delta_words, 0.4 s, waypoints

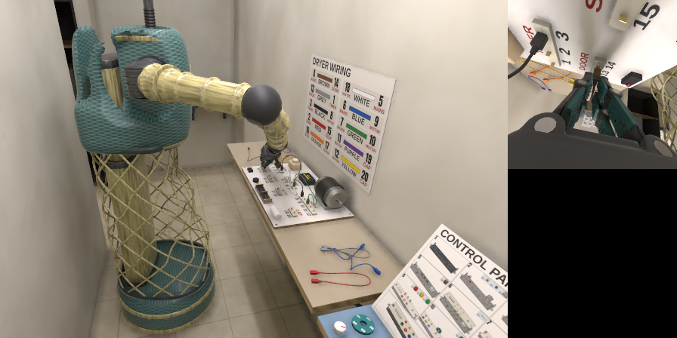R 77 670 1443, -19 70 69, -96 0 -26, 11. Base. Camera 1589, 2 45 90, 100 -3 0

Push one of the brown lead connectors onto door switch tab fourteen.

R down 2 tipnear 2 close 6 B500500500
